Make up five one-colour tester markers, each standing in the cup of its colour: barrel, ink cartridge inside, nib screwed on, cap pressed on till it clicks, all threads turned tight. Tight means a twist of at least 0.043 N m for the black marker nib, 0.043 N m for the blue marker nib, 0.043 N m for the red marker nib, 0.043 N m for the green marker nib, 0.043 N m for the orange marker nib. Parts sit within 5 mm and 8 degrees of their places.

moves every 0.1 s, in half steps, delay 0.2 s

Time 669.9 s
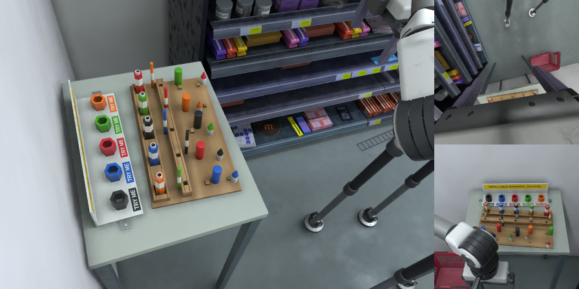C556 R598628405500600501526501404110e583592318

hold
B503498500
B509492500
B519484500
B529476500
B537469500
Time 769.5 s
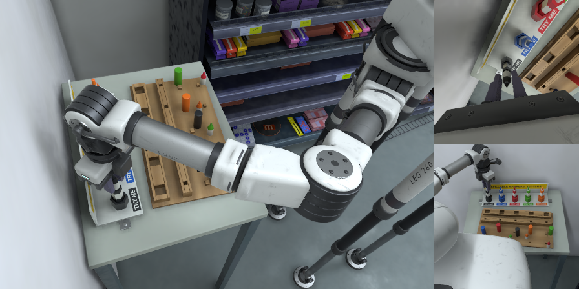C556 R462673334500600500547500588022e549615307

R500500500500586500500
R500500500500606500500
R500500500501610498500
R500500500501610498500
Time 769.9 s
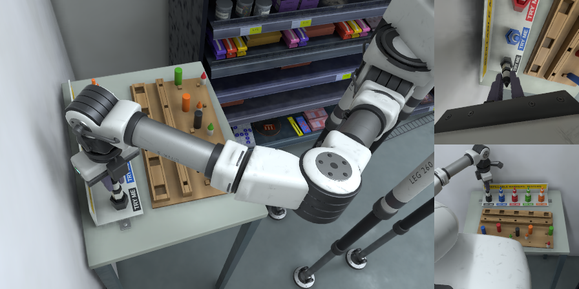C556 R462673334500600500585500552016e549617306

R500500500500610500500
R500500500500612500500
R498500499500612500500
R498500499501610498500
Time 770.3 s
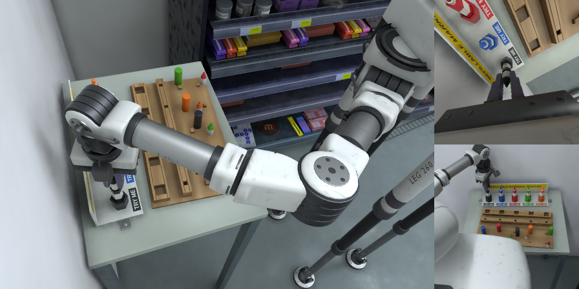C556 R462673334500600500597500475016e548619306

R498500499500610500500
R500500500500612500500
R500500500500612500500
R500500500500610500500
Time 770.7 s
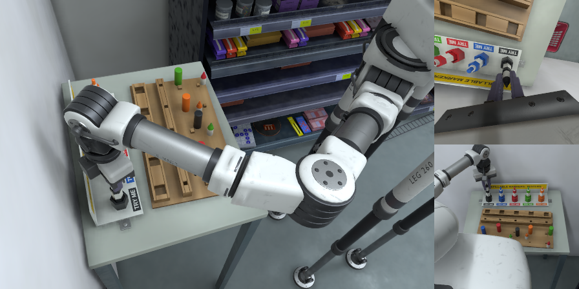C556 R462673334500600500549500413016e548621306

R500500500500602500510
R500500500500564500506
R498500499500514500500
R500500500500456500500
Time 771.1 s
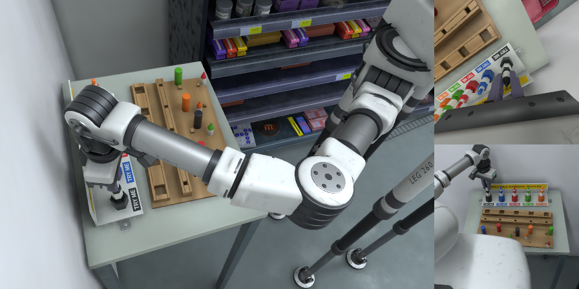C556 R462673334500600500484500401024e548622306

R500500500499412502500
R500500500499392502500
R500500500500390500500
R500502500500390500500
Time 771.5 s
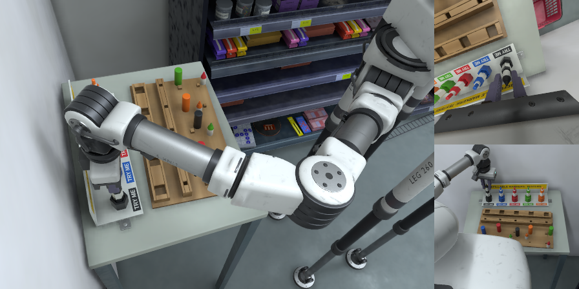C556 R462673334500600500534500406022e548621306

R500500500500388500500
R500500500500388500500e500500500
R500500500500390500500
R500500500500390500500
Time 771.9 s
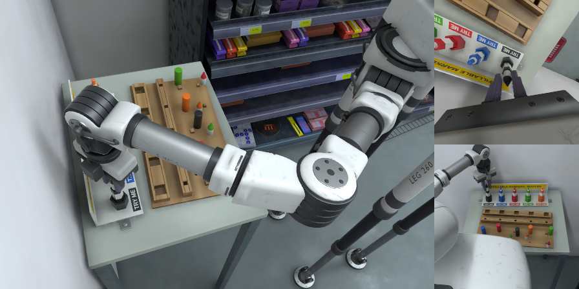C556 R462673334500600500592500460022e548619306

R500500500498390499500
R500500500498388499500
R500500500499388502500
R500500500499390502500
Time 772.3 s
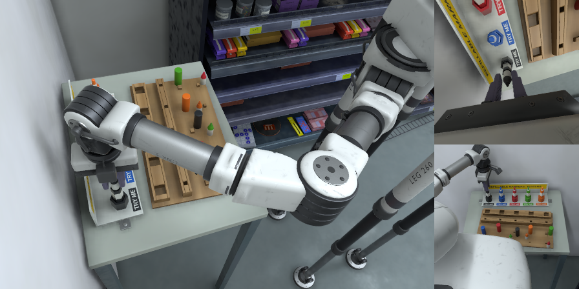C556 R462673334501600500593500538022e548618307

R502500501500398500486
R499500502500436500500
R500500500500486500500
R500500500500546500500
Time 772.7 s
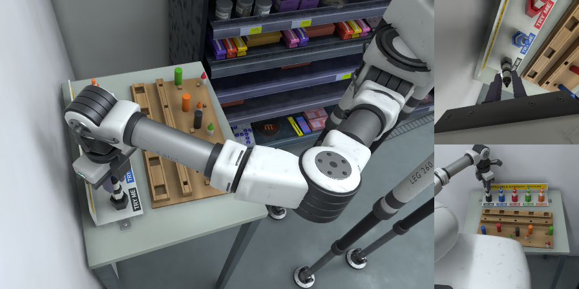C556 R462673334500600500549500587022e548616307

R500500500500588500500
R501500498500606500500
R501500498500610500500
R500500497500612500500
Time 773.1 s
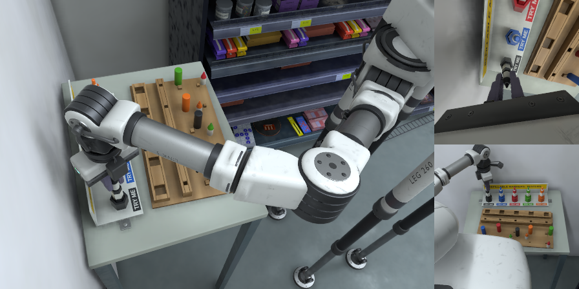C556 R462673334500600500585500552016e548617307

R500500497500612500500
R498500499500610500500
R498500499500610500500
R498500499500610500500
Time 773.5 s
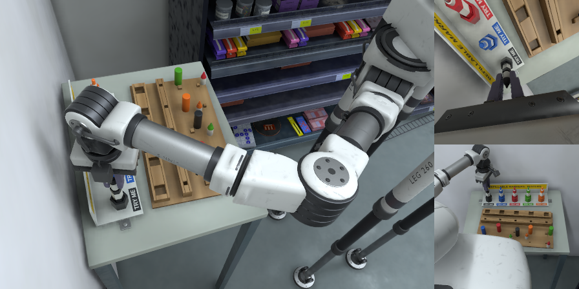C556 R462673334500600501597500475016e548619306

R500500500500610500500
R500500500499612502500
R498500499499612502500
R498500499500610500500
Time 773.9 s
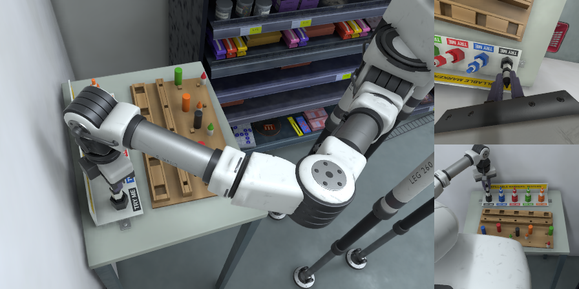C556 R462673334500600500549500413016e548621306

R498500499500602500500
R500500500500566500500
R500500500499526502500
hold
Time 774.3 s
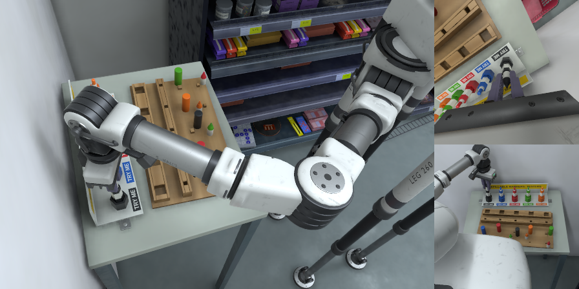C556 R462673334500600500483500401016e548622306

hold
R498500499500496500510
R498500499500488500506
R500500500500452500500
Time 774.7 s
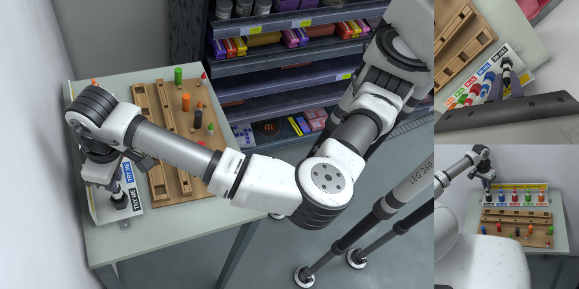C556 R462673334500600500482500402016e548622306

R500500500499412502500
R500500500499394502500
R500500500500390500500
R500500500500390500500
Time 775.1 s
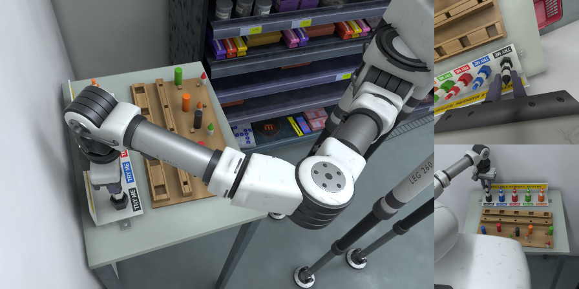C556 R462673334500600500534500406022e548621306

R500500500500388500500
R500500500500388500500e500498500
R500500500498390499500
R500500500498390499500
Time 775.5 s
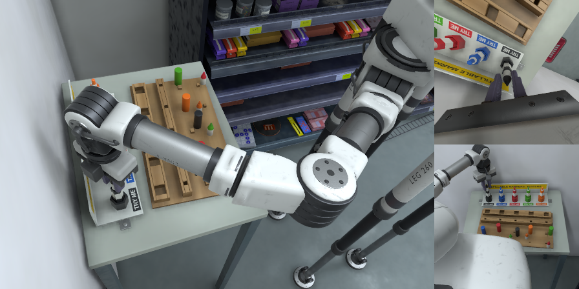C556 R462673334500600500592500460022e548620306

R502500501499390502500
R502500501499390502500
R500500500500390500500
R500500500500388500500
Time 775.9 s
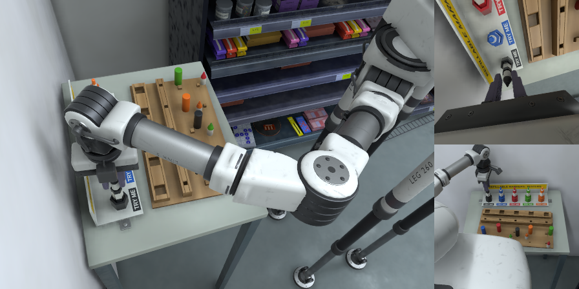C556 R462673334500600500593500537022e549618306

R500500500500396500487
R500500500499436502500
R500500500500488500500
R500500500500546500500
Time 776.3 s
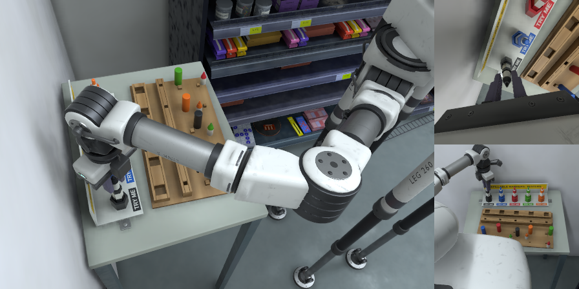C556 R462673334500600500549500587022e549616307

R500500500500586500500
R500500500500606500500
R500500500501610498500
R498500499501610498500
